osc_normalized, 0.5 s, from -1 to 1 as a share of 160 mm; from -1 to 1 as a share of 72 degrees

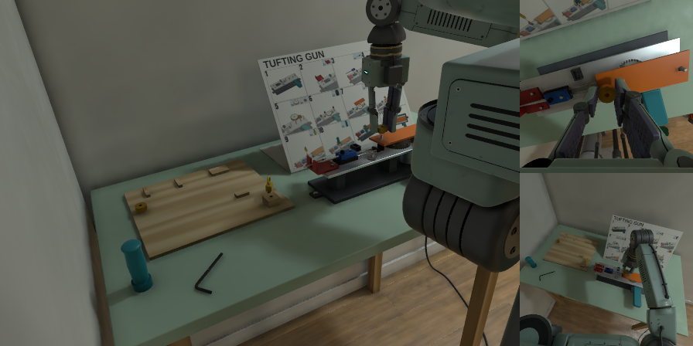R 584 -297 135, -1 0 -100, -42 -91 0, 24. Base. Camera 58 382 457, 75 -48 -46, -58 -81 -9

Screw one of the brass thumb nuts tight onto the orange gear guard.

[-0.001, -0.001, -0.038, -0.005, -0.005, 0.000, 1.00, 0.000, 0.000, 0.000]
